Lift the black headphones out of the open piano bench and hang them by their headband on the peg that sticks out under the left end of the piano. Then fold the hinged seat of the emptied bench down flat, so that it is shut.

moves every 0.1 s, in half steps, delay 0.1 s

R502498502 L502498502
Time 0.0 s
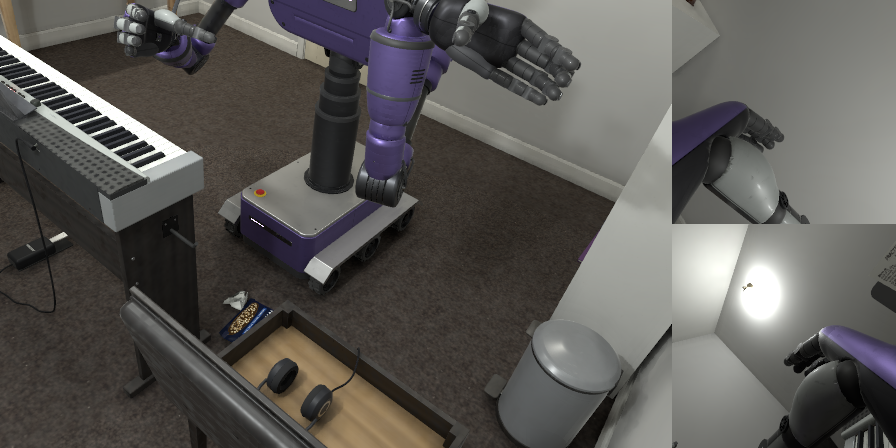C539 R415632595570483431430465438168t526482716i537682718m507683719r478684713l451681680e387722770 L587579479498495400401486503168t526518716i537318718m507317719r478316713l451319680e557698549

hold
L502498502i502500500m501500500r500518502l500504502
Li503500500m502500500r501572489l503539511
Li504500500m503500500r503602448l510593492
Lm503500500r504583408l513604443
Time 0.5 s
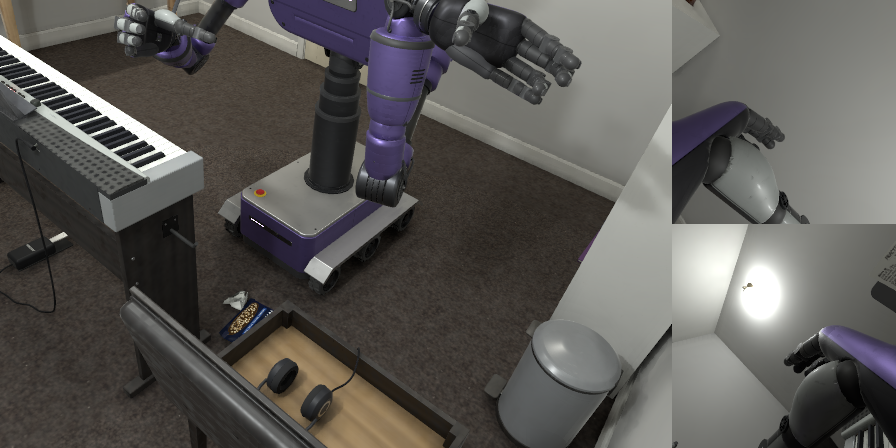C539 R415632595570483431430465438168t526482716i537682718m507683719r478684713l451681680e387722770 L587580479498495400401486503168t526519716i539318718m508317719r478371708l453348690e557698549

Lr503535422l508563421
Lr501505461l502515441
Ll501499479
Lt500499500i500502501m500501500r501500497l501498491
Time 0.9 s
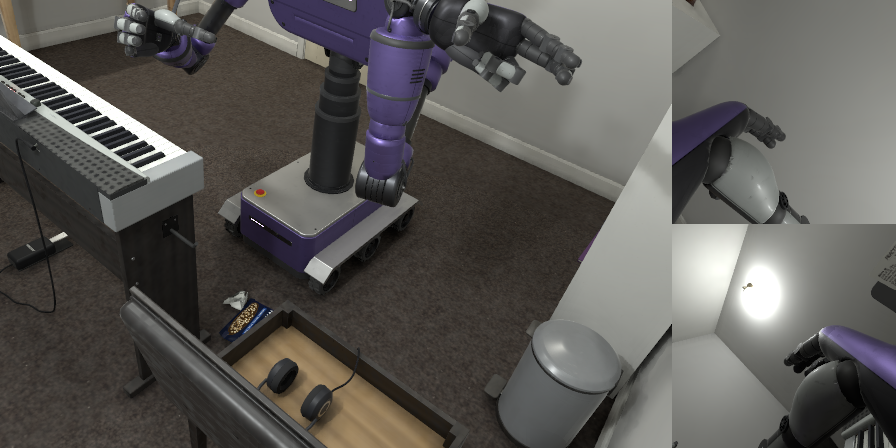C539 R415632595570483431430465438168t526482716i537682718m507683719r478684713l451681680e387722770 L587580479498496400401485503168t526519716i541318718m511317719r482429618l462433610e557697549

L494508500t500491502i500512501m500509500
L482524495504502498500t500486502i500514501m500512500
L465546488506504494500t500487501i500511500m500512500
L453562483508506495500t500492500i500510499m500512500
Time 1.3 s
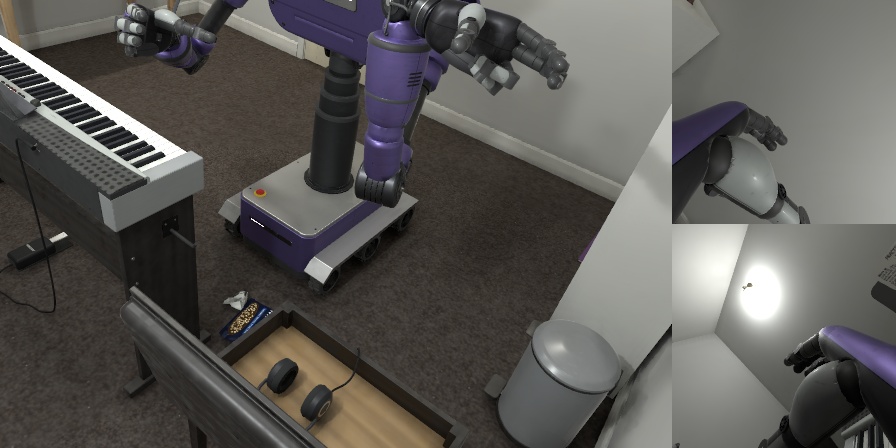C539 R415632595570483431430465438168t526482716i537682718m507683719r478684713l451681680e387722770 L584583478497498400401487504153t526509718i541331720m511327719r483430616l463432605e557699551

L445574482510506495500i500511500m500512500
L441578480513508493500i500511500m500512500
L443578480513508493500t500497498i500512500m500512500e512550557
L445578480515508493500t500490500i500511500m500512500e514546553
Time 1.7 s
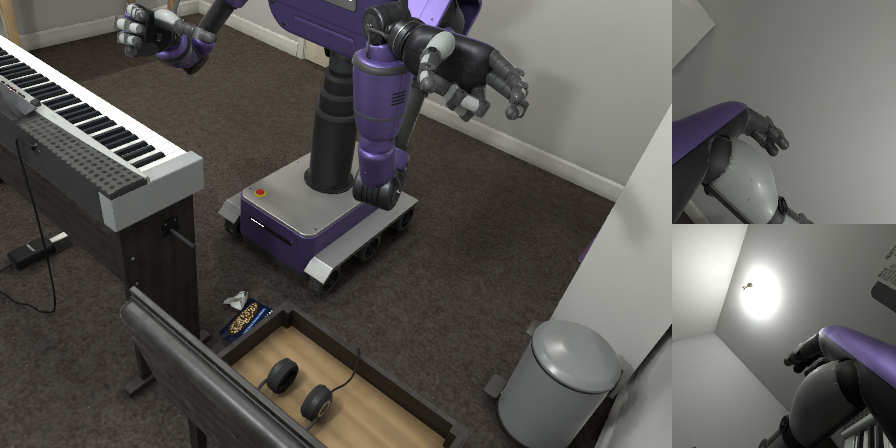C539 R415632595570483431430465438168t526482716i537682718m507683719r478684713l451681680e387722770 L572600474492505400401491507132t526503718i541345720m511343719r483430616l463432605e558710562

L445580480515510493500t500488500i500511500m500512500e513542551
L443580480515510493500t500489500i500512500m500512500
L445582480515510493500t500489500i500512500m500512500
L445580482515510493500t500489500i500505500m500511500
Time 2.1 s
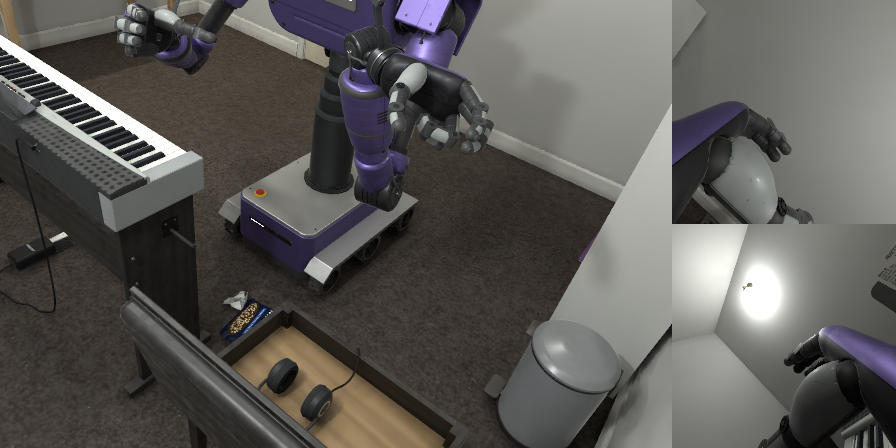C539 R415632595570483431430465438168t526482716i537682718m507683719r478684713l451681680e387722770 L559618469488515402401496512102t526488718i541361719m511359719r483430616l463432605e561719573

L447580482515510493500t500489500i500505500m500505500e539522521
L447580480515510493500t500489500m500503500e556516506
L451584479515510491500t500489500e539516513
L451582481517512491500t500498500i500503500m500503500r500500499l500500499e514518525
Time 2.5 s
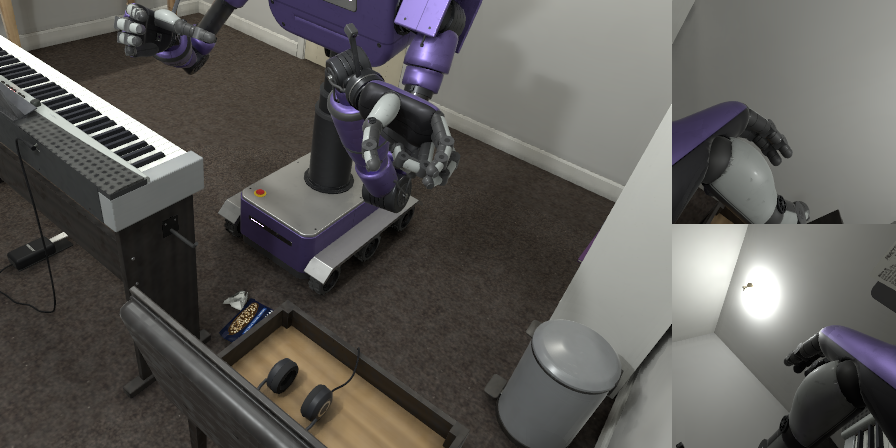C539 R415632595570483431430465438168t526482716i537682718m507683719r478684713l451681680e387722770 L547637465484524404401500516081t526474718i541368720m511367719r483430616l463432605e568724578

L451582483517510493500t500490499i500507499m500507499r500499495l501499496e504516528
L451582483515510493500t500498500i500501500m500501500r499500500l501500500e502514526
L451584483515510493500t500490499i500502500m500502499r500500498l501499498e502514524
L453588483517510491500t500502500i501496500m500496500r500500503l500500502e503512522
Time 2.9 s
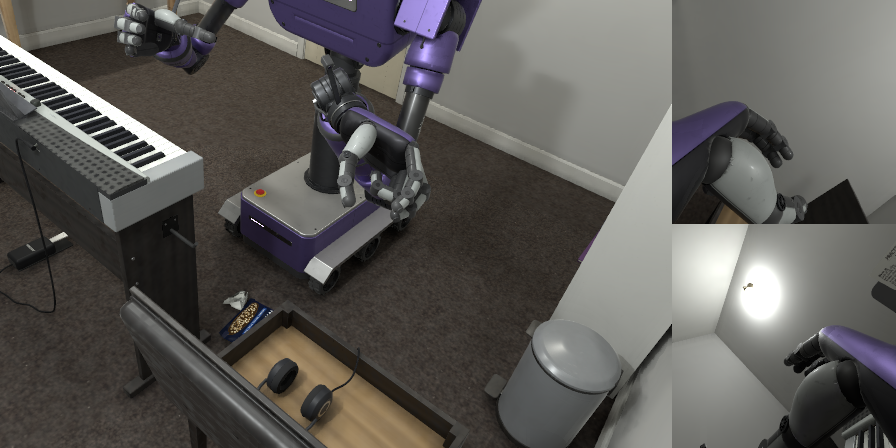C539 R415632596570483431430465438168t526482716i537682718m507683719r478684713l451681680e387721770 L536656461480535408403505523069t527467718i541371719m511371719r483429614l463432603e571728584

L455584483515510491500r500500502e511506513
L457584485515510493500i500497500m500497501e535500488
L459588483517510493500e533498484
L459588483517512493500e514500497
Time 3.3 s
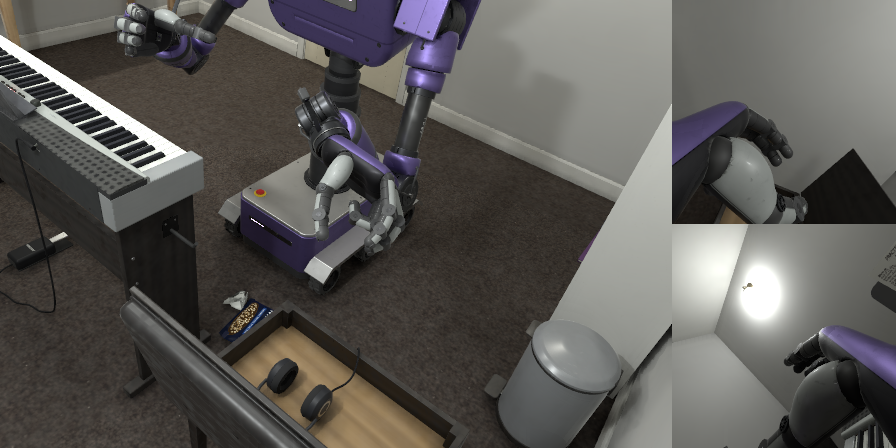C539 R415632595570483431430465438168t526482716i537682718m507683719r478684713l451681680e387722770 L526676457478544413404508528074t526468717i542368719m511368719r483429616l463432604e575730587

L459586485517512493500e500502506
L461590485517512491500e495504508
L463592485517510491500e496502506
L465590486515510491500
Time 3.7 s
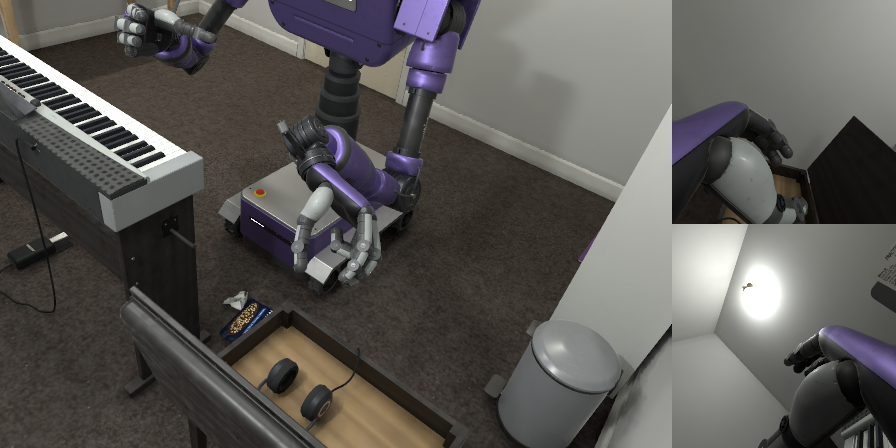C539 R415632595570483431430465438168t526482716i537682718m507683719r478684713l451681680e387722770 L517696454476556421407511536074t526468717i541368719m511368719r483429616l463432604e577731588

L467588486515510493500
L469592486517510493500
L471592488517510493500e494498498
L473592488515510491500e496498494
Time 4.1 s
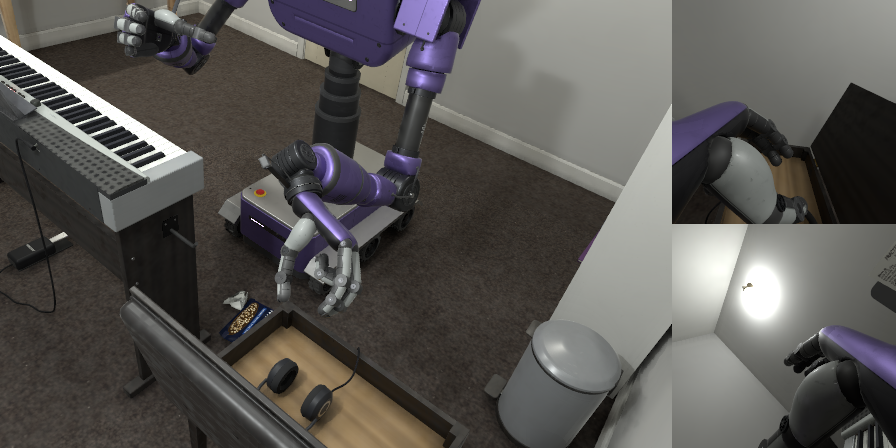C539 R415632595570483431430465438168t526482716i537682718m507683719r478684713l451681680e387722770 L509718451475565429410512543074t526468717i541368719m511368719r483429616l463432604e577732590

L477592488515510491500e496498494
L479596491517510493500e494498494
L483592491515510493500
L486588493515510493500
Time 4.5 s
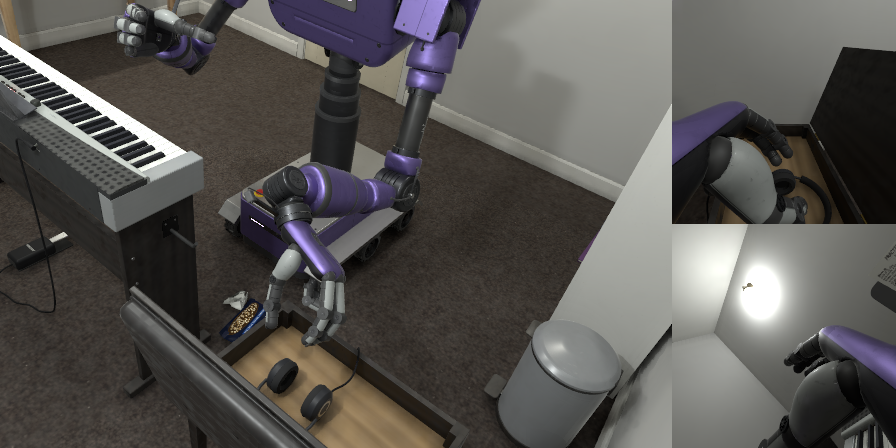C539 R415632595570483431430465438168t526482716i537682718m507683719r478684713l451681680e387722770 L504739450475574438414513549074t526468717i541368719m511368719r483429616l463432604e577732590

L490574493513510493500
L494552496508506495500
L498526498506504498500
hold
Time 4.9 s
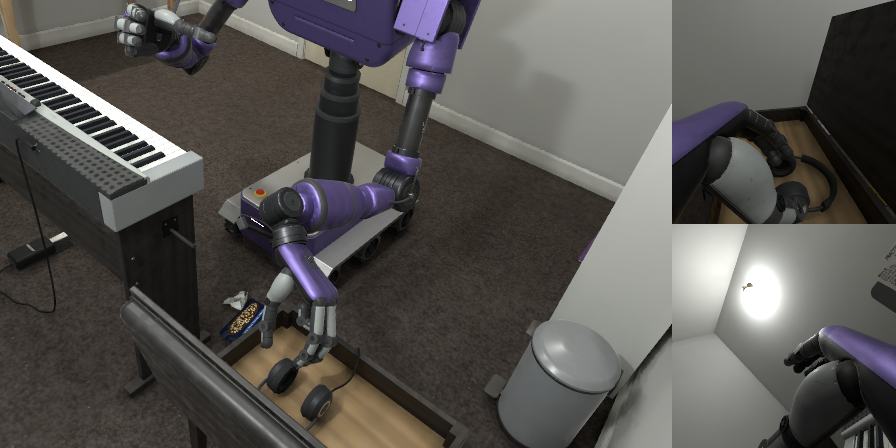C539 R415632595570483431430465438168t526482716i537682718m507683719r478684713l451681680e387722770 L502755449476580445417513555074t526468717i541368719m511368719r483429616l463432604e577732590

hold
hold
hold
hold
hold
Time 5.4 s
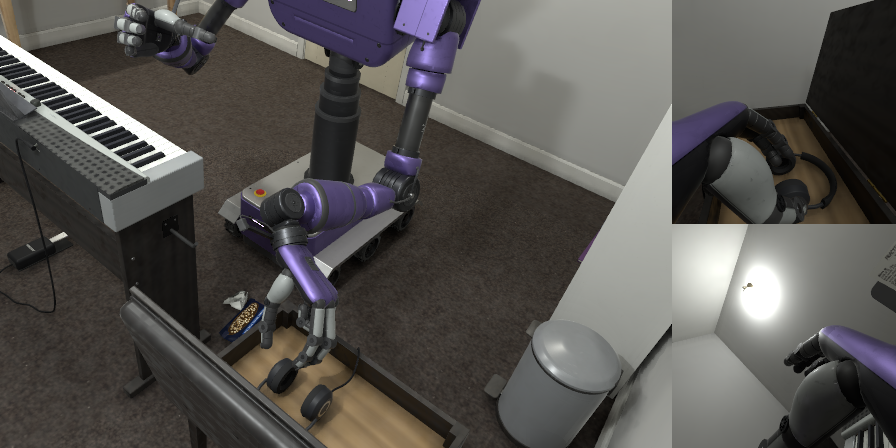C539 R415632595570483431430465438168t526482716i537682718m507683719r478684713l451681680e387722770 L502755449476581446418512556074t526468717i541368719m511368719r483429616l463432604e577732590

L502494500
hold
hold
hold
L502518498
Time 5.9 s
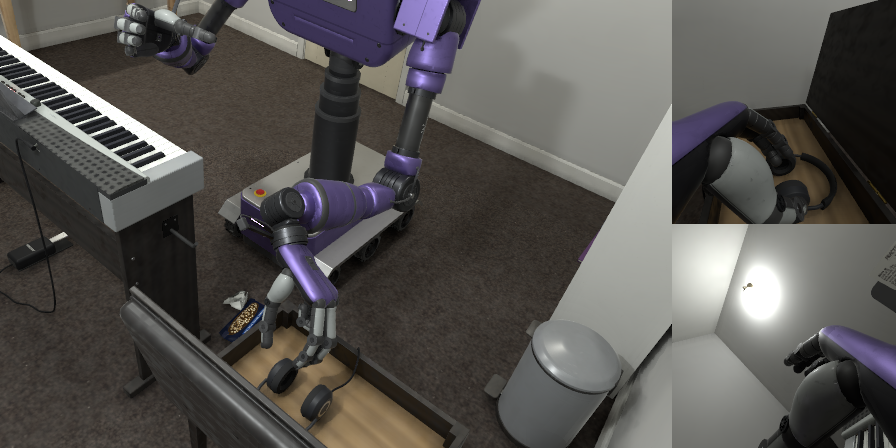C539 R415632595570483431430465438168t526482716i537682718m507683719r478684713l451681680e387722770 L502755449476581446418512556074t526468717i541368719m511368719r483429616l463432604e577732590

L504538496e498496496
L506558496e500498498
L506560496e498500500
L506556498e496502500
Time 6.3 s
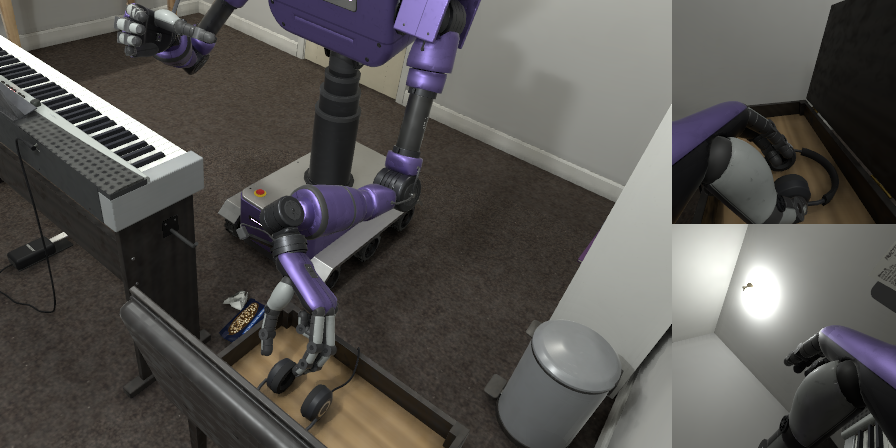C539 R415632595570483431430465438168t526482716i537682718m507683719r478684713l451681680e387721770 L502762448476581446418512555074t527468717i541368719m511368719r483429616l463432604e578732591

L504548500e494500500
L504538502e490498497
L502532502e488496497
L502518502500500500500e488496493
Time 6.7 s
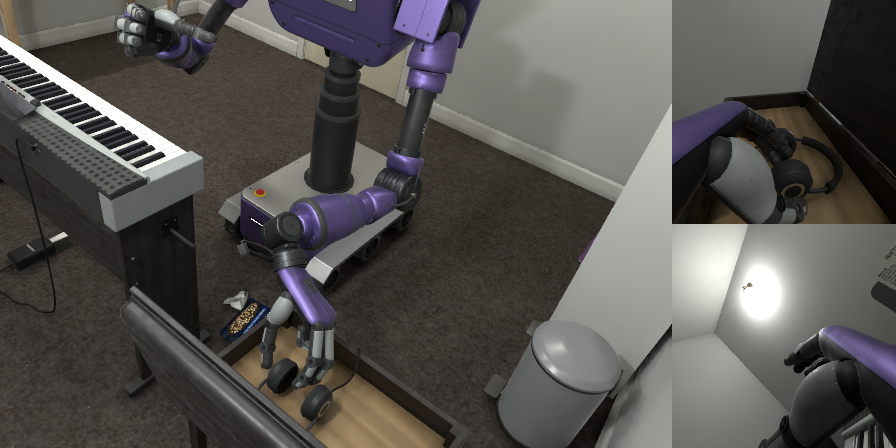C539 R415632595570483431430465438168t526482716i537682718m507683719r478684713l451681680e387722770 L503773447476580446418513555074t527468717i541368719m511368719r483429616l463432604e579733592

L502506502
hold
Lt500495500i500504500m500504500
Lt500488500i500511500m500512500
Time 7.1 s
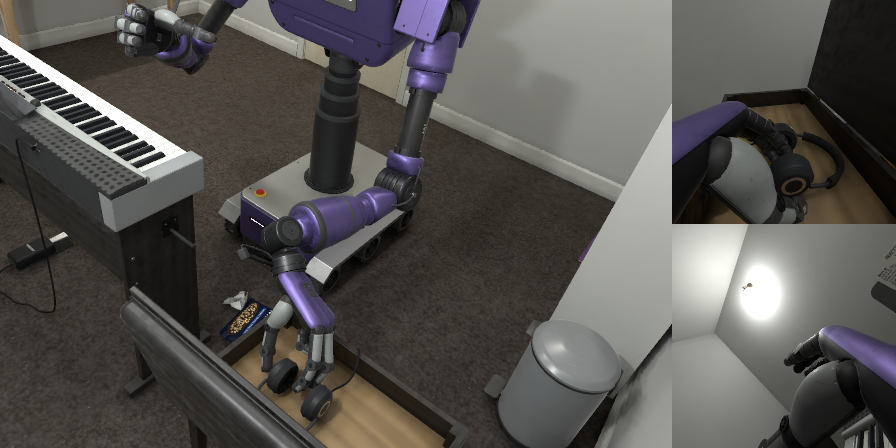C539 R415632595570483431430465438168t526482716i537682718m507683719r478684713l451681680e387722770 L503776447476580446418513555074t527468717i541368719m511368719r483429616l463432604e579733593

Lt500488500i500511500m500512500
Lt500490500i500512500m500512500
Lt500491500i500511500m500512500
Lt499491500i500512500m500512500
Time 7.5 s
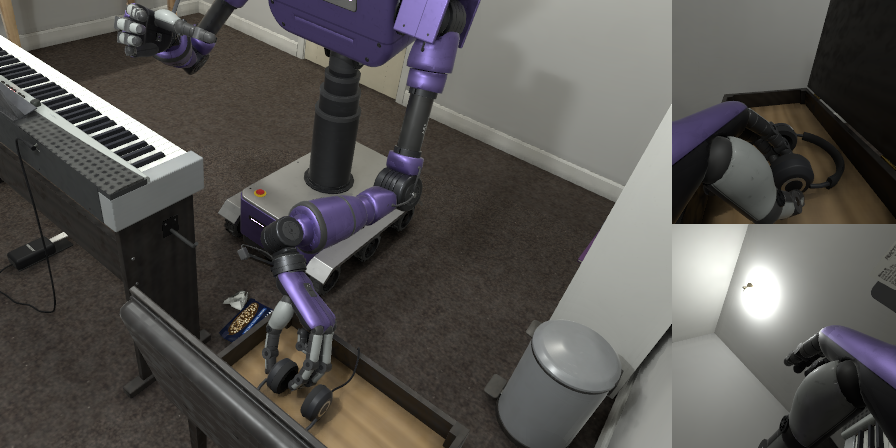C539 R415632595570483431430465438168t526482716i537682718m507683719r478684713l451681680e387722770 L503776447476581446418513555048t527455717i541381719m511381719r483429616l463432604e579733593

Lt500502500i500499500m500500499
Lt500495498i500500499m500501498r500500498l501500498
Lt501483495i499505497m500506496r500500495l501499495
Lt502473492i498512496m500512495r500500495
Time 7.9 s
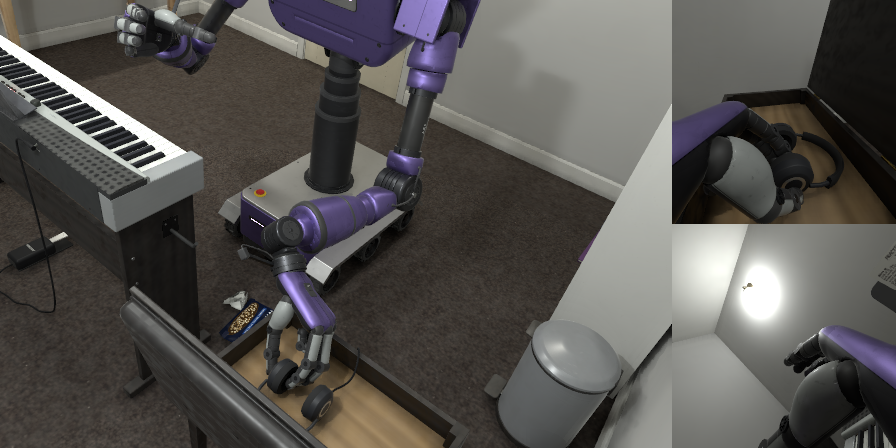C539 R415632595570483431430465438168t526482716i537682718m507683719r478684713l451681680e387722770 L503776447476581446418513555040t527453717i541386719m511387719r483429615l463432604e579733593

Lr500500495l501499496
Lt502475493i498513497m499514495r500499495l501499496
Lr500499495l501499496
Lr500499495l500499496
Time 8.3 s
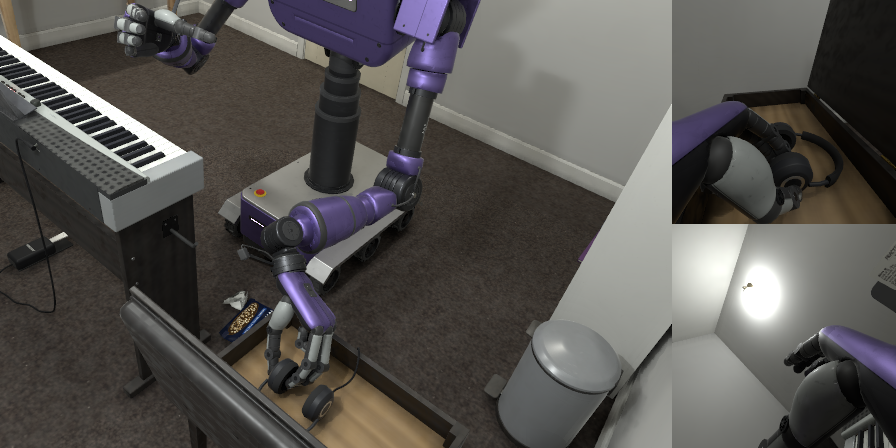C539 R415632595570483431430465438168t526482716i537682718m507683719r478684713l451681680e387722770 L503776447476581446418513555035t527449716i541388718m511388718r483429608l463430598e579733593

Lt502474493r499499495l500499496
hold
L500492502r499499496l500499496
L500474502
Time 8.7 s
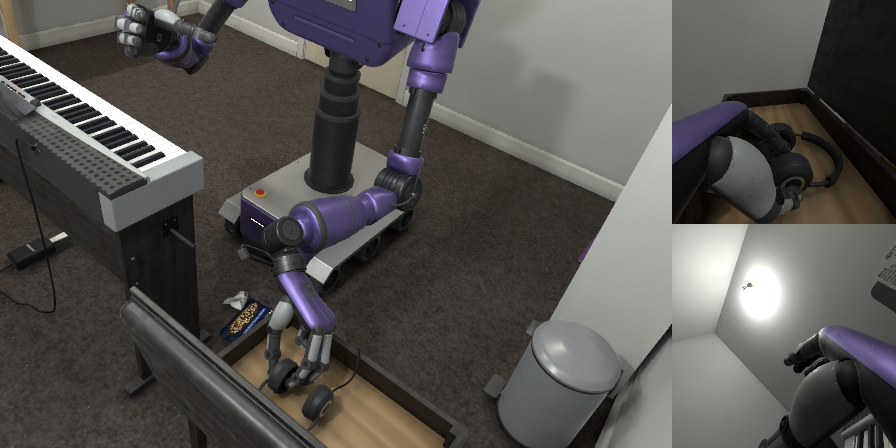C539 R415632595570483431430465438168t526482716i537682718m507683719r478684713l451681680e387722770 L503776447476580446418513555034t526450717i541389719m511389718r483429602l462428593e579733593

L502450504r500498497l500499497
L503424518494500504500
L503410538485500509500r500497498
L508412561477500514500e541518539
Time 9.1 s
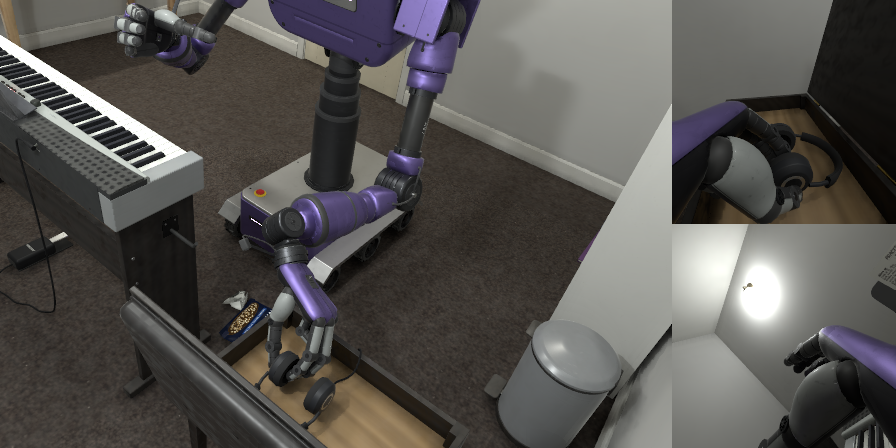C539 R415632595570483431430465438168t526482716i537682718m507683719r478684713l451681680e387721770 L503767449475579445418512555034t527449717i541388719m510389718r483427599l461427589e580733593

L509422573473500520500e576514529
L506434583470502522500e582514538
L500442586470504524500e566516557
L490452592472508526500e553516572
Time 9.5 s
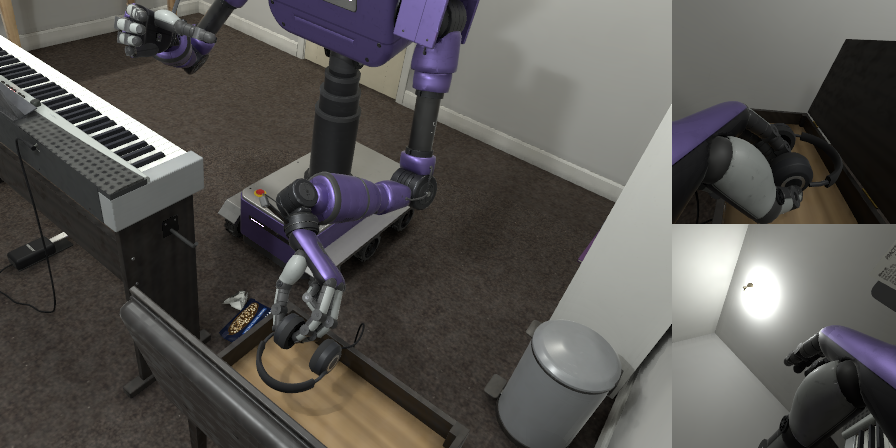C539 R415632595570483431430465438168t526482716i537682718m507683719r478684713l451681680e386721770 L504749462464564432416510554034t527449717i541388719m510389718r483425598l461427589e595737602

L486462593472508526500e549512573
L479474599474510526500e547508573
L473480600474512526500e545504569
L469486600474514528500e544502565
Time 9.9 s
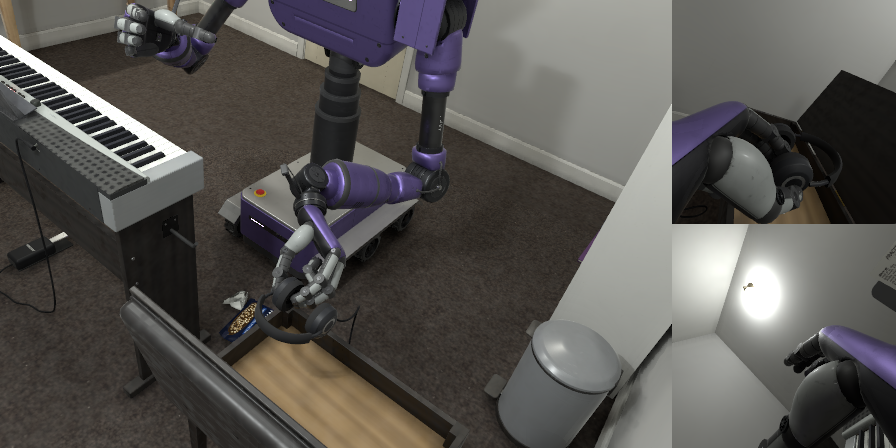C539 R415632595570483431430465438168t526482716i537682718m507683719r478684713l451681680e386721770 L501739482450543425418504557034t527449717i541388719m510389718r483425598l461427589e608740619

L467488598476514528500e540498559
L467490598476516528500e537496549
L465488596476516528500e531496538
L464498590478518529500e529496522
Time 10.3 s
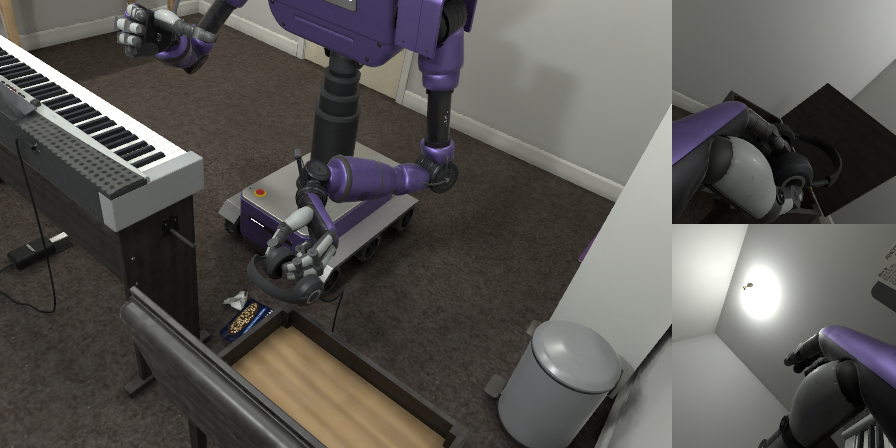C539 R415632595570482431430465438168t526482716i537682718m507683719r478684713l451681680e386721770 L493734502437518424423499564034t527449717i541388719m510389718r483425598l461427589e618740633

L459502579480520529500e517496521
L455510567484524527500e514496507
L452514557486528527500e513496481
L453520545486528525500t500474493m500512496e513496459
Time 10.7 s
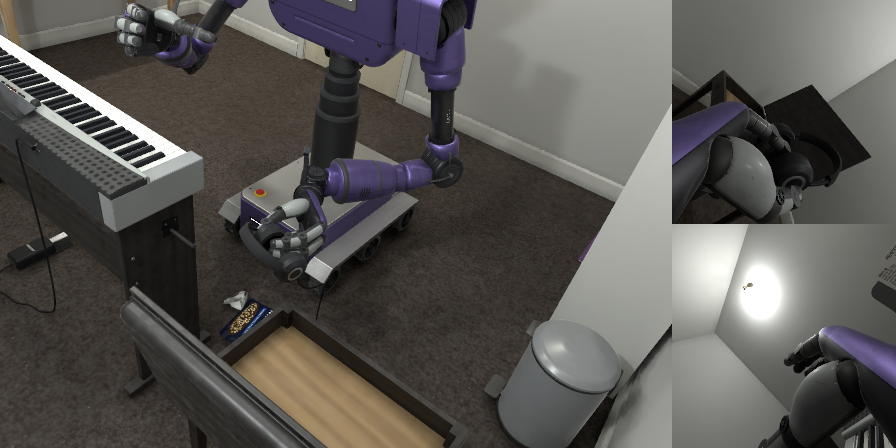C539 R415632596570483431430465438168t526482716i537682718m507683719r478684713l451681680e387721770 L484733519427493432433493573034t527450717i541388719m510390718r483425598l461427589e622739639

L451524539486530523500e508496442
L452526531489532521500e503494430
L456532521491532519500e499492422
L462540503493534518500e498490408
